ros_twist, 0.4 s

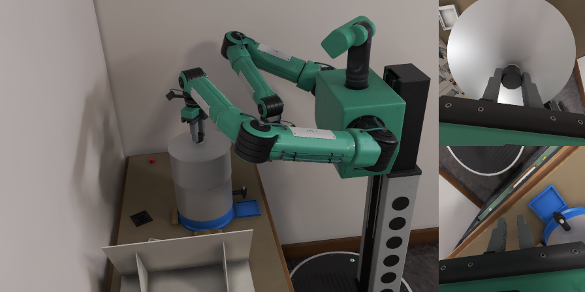R 336 -60 211, 0 0 -100, 54 84 0, 18. L 599 0 365, 0 0 -100, -60 -80 1, 31. Base. Camera 595 1415 1150, -4 -86 -51, -99 8 -6

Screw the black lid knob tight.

right_twist: {linear: {x: 0.000, y: 0.000, z: 0.000}, angular: {x: 0.00, y: 0.00, z: 0.00}}
right_gripper: {position: 0.018}
left_twist: {linear: {x: 0.001, y: -0.001, z: 0.006}, angular: {x: 0.00, y: -0.02, z: -0.47}}
left_gripper: {position: 0.021}
cmd_vel: {linear: {x: 0.000, y: 0.000}, angular: {z: 0.000}}
